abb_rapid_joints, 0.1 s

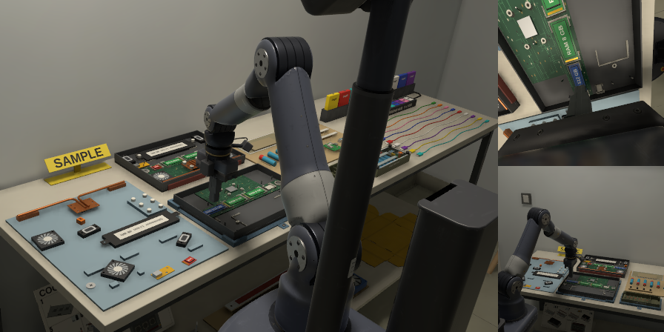R joints 19 44 81 0 55 -110, 520 -163 67, 0 0 -100, -100 -1 0, 0. Torso joints 491. Base. Camera -409 768 809, 59 -67 -44, -71 -70 10
MoveAbsJ [19.4,43.9,81.4,-0.2,54.8,-109.7], vmax, fine, tool0;
g_MoveTo 0.0;
Set_torso [491.2];
Set_base [0.0,0.0,0.0];

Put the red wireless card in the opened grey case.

MoveAbsJ [17.3,38.8,86.1,0.3,55.1,-108.9], vmax, fine, tool0;
g_MoveTo 15.0;
Set_base [-0.1,0.1,0.0];
